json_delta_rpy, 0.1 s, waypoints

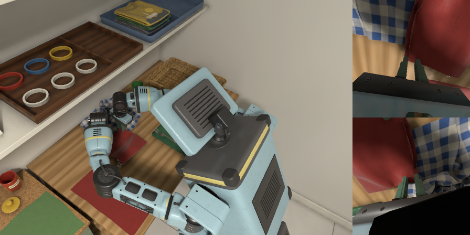R 663 15 851, 8 0 -100, 100 -1 8, 18. L 665 150 839, 8 -1 -100, -100 0 -8, 18. Base. Camera 11 573 1867, 33 -58 -74, -83 -56 7

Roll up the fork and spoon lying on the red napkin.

{"right": {"position": {"x": -2.7, "y": 0.9, "z": 13.0}, "rotation": {"roll": 0.0, "pitch": 0.6, "yaw": 0.0}, "grip": 0.33}, "left": {"position": {"x": -4.3, "y": -0.8, "z": 16.0}, "rotation": {"roll": 0.3, "pitch": 0.6, "yaw": -0.4}, "grip": 0.33}}
